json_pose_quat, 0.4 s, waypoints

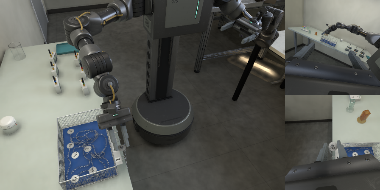R 725 -500 934, 70 4 -71, 16 -98 10, 29. L 425 104 1106, 26 -96 -7, -96 -27 10, 110. Camera 1110 -549 1534, -69 22 -69, 30 95 0
{"right": {"position": [0.725, -0.500, 0.934], "rotation": [0.015, 0.921, 0.093, 0.379], "gripper": 0.029}, "left": {"position": [0.425, 0.104, 1.106], "rotation": [0.440, 0.602, -0.416, 0.521], "gripper": 0.110}}

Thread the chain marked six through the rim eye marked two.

{"right": {"position": [0.725, -0.500, 0.970], "gripper": 0.025}}
